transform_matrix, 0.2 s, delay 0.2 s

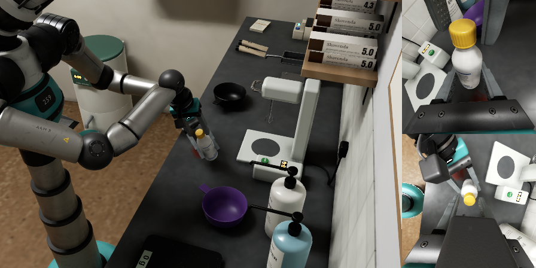R 418 220 166, 22 31 -93, 96 12 26, 43. L 448 243 72, 69 -47 -55, -70 -62 -36, 45. Camera 714 -660 939, -24 73 -64, 95 31 0
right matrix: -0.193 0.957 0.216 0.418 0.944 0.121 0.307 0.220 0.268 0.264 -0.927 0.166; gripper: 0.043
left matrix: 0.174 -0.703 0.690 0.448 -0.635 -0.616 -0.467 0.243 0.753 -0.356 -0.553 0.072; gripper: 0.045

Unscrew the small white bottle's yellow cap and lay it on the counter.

right matrix: -0.196 0.956 0.218 0.419 0.943 0.122 0.309 0.222 0.269 0.266 -0.926 0.161
left matrix: 0.174 -0.703 0.690 0.448 -0.635 -0.616 -0.467 0.243 0.753 -0.357 -0.553 0.072; gripper: 0.035
